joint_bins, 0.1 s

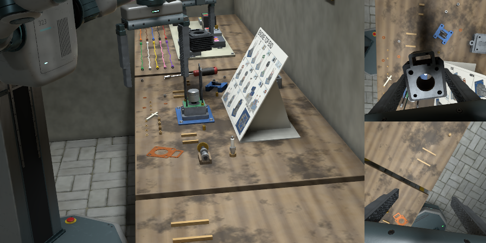R joints 116 35 -106 52 -73 103 -125, 732 -403 348, 0 0 -100, -64 -77 0, 128. L joints 111 67 -93 121 -75 100 8, 476 375 245, 0 1 -100, 72 69 0, 87. Torso joints 654. Base. Camera 1372 -1529 734, -43 83 -36, 90 44 -6

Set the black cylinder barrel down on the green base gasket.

128 128 128 128 128 128 128 255 128 118 129 127 129 123 130 154 128 128 128 128
